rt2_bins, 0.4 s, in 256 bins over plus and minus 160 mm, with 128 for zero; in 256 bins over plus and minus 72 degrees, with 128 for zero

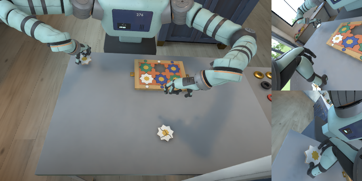R 271 -230 901, 0 0 -100, -86 51 0, 32, tips 13 8 93, 13 70 92, 6 36 59. L 517 171 982, 0 0 -100, 17 99 0, 43, tips 13 -1 99, 13 -77 100, 5 -36 62. Base. Camera 843 -25 1482, -56 7 -83, 1 100 7

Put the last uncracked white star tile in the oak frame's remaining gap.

0 132 201 135 128 127 114 200 128 130 127 128 126 127 128 128 126 128 128 128 128 128 128 119 128 128 128 128 128 128 128 128 128 128 128 128
